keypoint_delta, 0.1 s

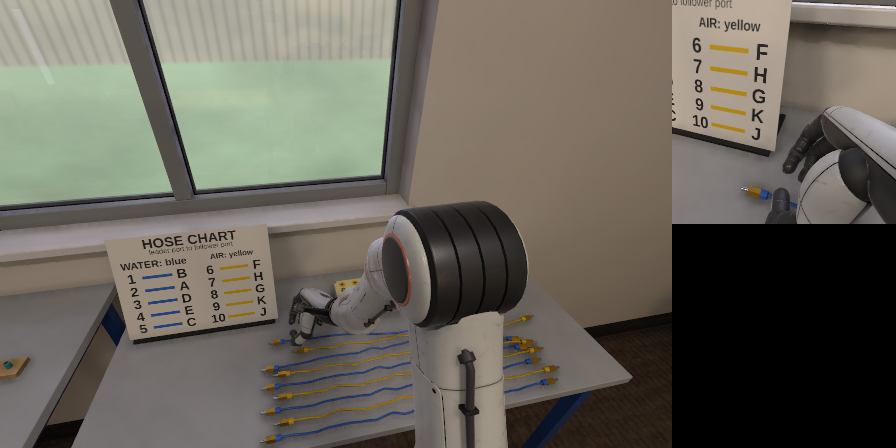R -125 724 547, -52 85 -9, -16 0 99, 10, tips 24 44 154, 25 90 157, 9 62 105, -14 57 94, -30 56 84. Base. Camera 775, 0 56 83, 100 0 0

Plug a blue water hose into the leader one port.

R486520500501500499501500490t500500500i500499500m500500500r500500500l500500500 B500500500
